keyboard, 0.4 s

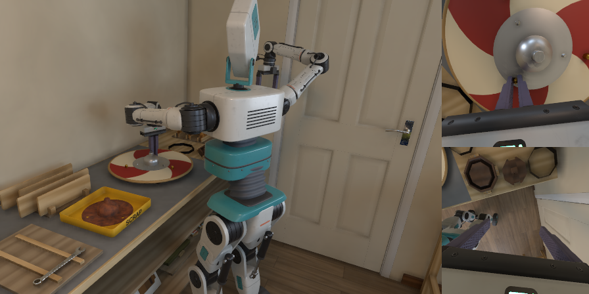R 271 325 1762, 0 100 0, 74 0 67, 128. L -325 639 1563, 1 100 0, -73 1 -68, 12. Base. Camera 684, 2 35 94, 100 -5 0

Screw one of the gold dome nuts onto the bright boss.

L> s1 e26 z15
